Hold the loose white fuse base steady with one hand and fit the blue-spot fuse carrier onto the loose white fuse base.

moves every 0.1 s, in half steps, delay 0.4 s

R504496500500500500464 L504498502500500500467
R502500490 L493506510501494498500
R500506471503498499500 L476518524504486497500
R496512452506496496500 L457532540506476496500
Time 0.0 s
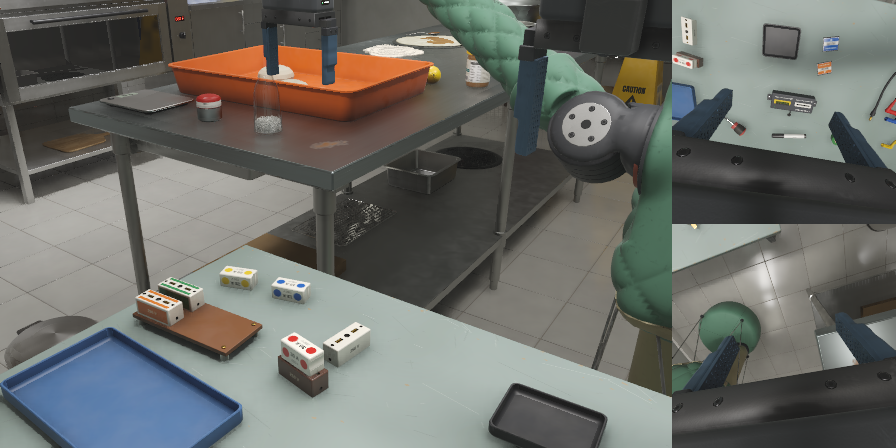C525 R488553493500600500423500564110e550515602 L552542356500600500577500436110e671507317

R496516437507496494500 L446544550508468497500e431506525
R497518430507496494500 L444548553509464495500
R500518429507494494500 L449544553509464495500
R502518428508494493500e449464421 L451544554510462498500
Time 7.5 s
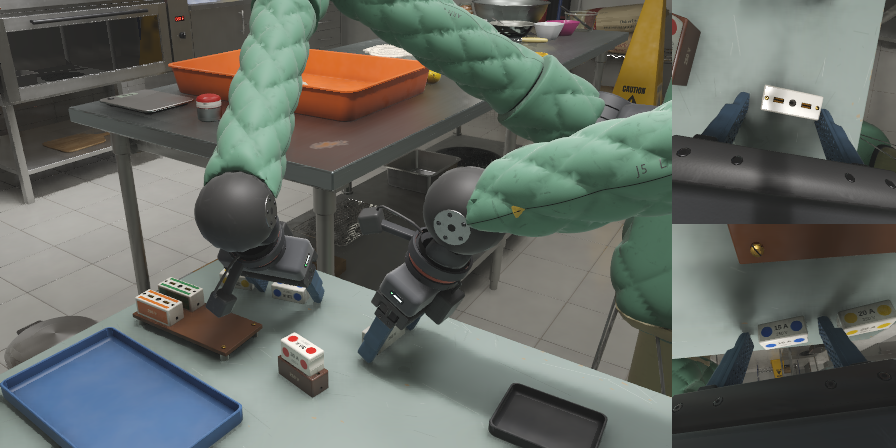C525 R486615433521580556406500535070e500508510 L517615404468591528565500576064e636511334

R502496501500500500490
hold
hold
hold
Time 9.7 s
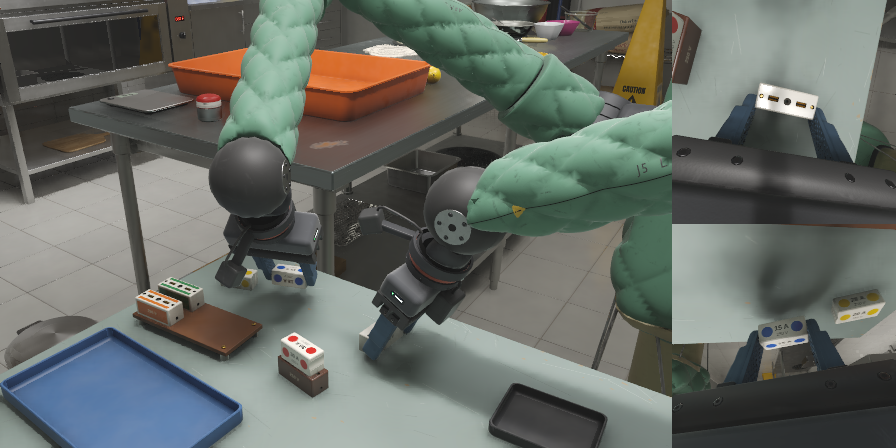C525 R486607432511588546403500524049e502507522 L517615404468591527564500577059e636510334

R508478493471476502500
R511480492471478500500
R511482490470478499500
R512482488470478497500
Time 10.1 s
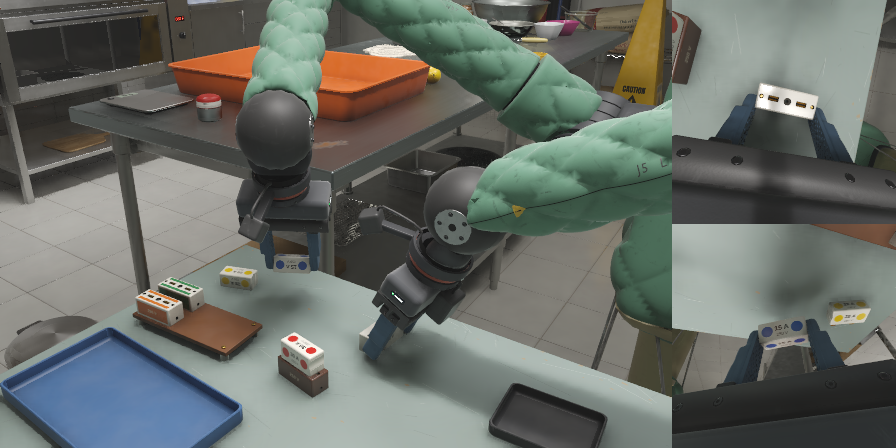C525 R487602431502597526400500506049e503511537 L517615404468591527564500577059e636510334

R514486489471476495500
R517486488469476495500
R518490486469478495500
R518490484470478493500
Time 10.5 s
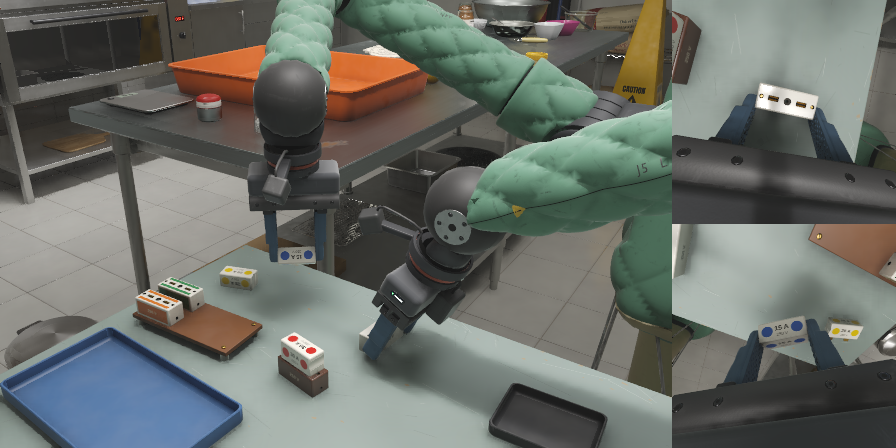C525 R489599429500600504401500489049e502521550 L517615404468591527564500577059e636510334

R521492483471478491500
R524496482472476489500
R525496481472476489500
R525498479473478487500
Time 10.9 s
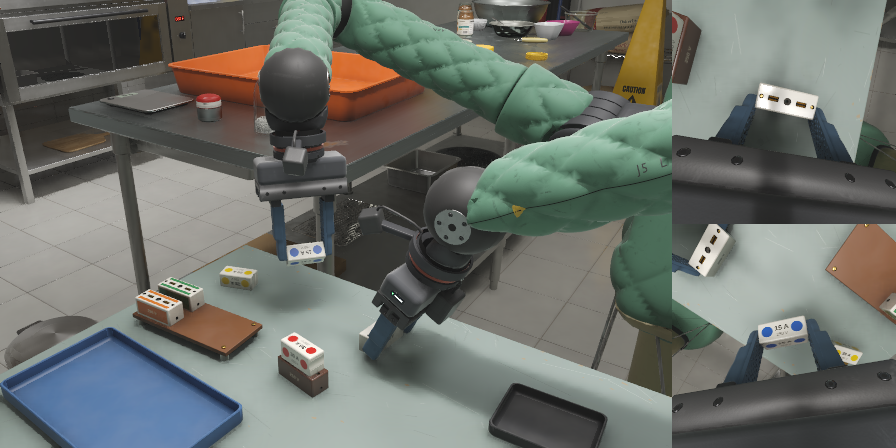C525 R492597426504599485404500474049e501531559 L517615404468591527564500577059e636510334

R528500478474478486500
R529502476474478484500
R532502475474478484500
R533506476474476484500
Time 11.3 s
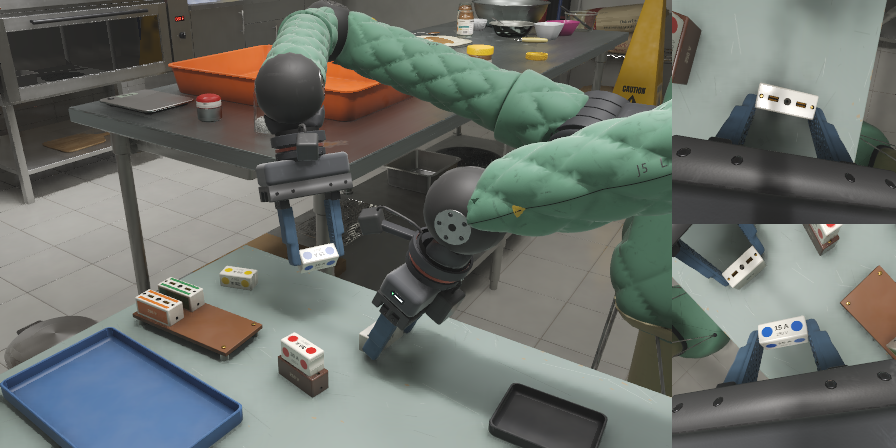C525 R497597421518592464411500455049e500545566 L517615404468591527564500577059e636511333

R534508474475476482500
R536508470476478480500
R539510469478478481500
R538510471480480482500
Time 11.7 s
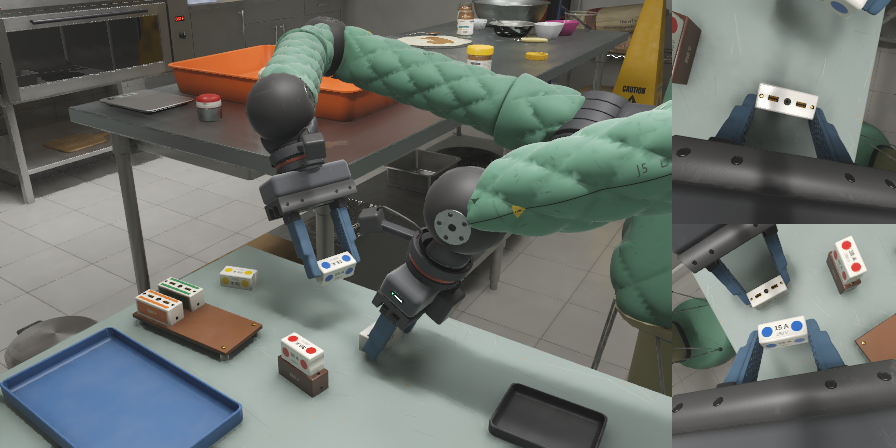C525 R503599416536580453420501440049e498552567 L517615404468591527564500577059e636511333

R534510474483484483500
R532510478492490489500
R529510480497496496500
R519504487
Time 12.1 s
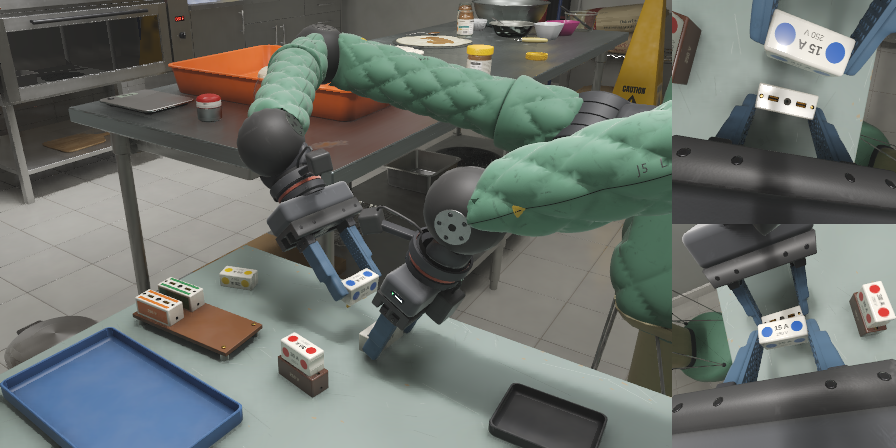C525 R510601410553567448430500429049e496554564 L517615404468591527564500577059e636511333

R508502497
hold
hold
hold
